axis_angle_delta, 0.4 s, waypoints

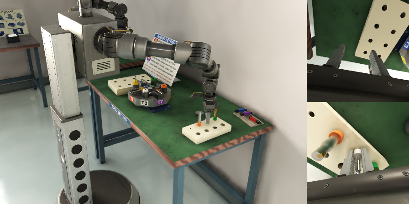R 515 -430 51, 0 0 -100, 56 83 0, 18. L 440 399 232, 0 0 -100, -3 -100 0, 58. Base. Camera -513 -1501 889, 48 75 -45, 84 -54 0

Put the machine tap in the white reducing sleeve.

right position: -0.3 0.8 4.5; rotation: -0.03 -0.98 -0.20 0.1; gripper: 0.0
left position: 0.0 0.0 0.0; rotation: -0.52 -0.84 0.14 0.1
base: 0.0 0.0 0.0
